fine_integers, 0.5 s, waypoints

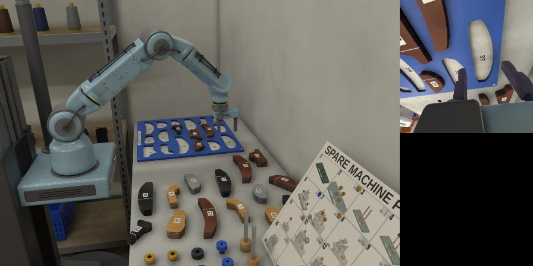R 625 153 844, 0 0 -100, 100 1 0, 59. Base. Camera 350 -1164 1367, 13 92 -37, 99 -15 -3
62494,15288,84392,22080,22337,65,5894,0,0,0

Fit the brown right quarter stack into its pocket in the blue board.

69568,-2930,83481,22187,22238,55,5894,0,-5,0
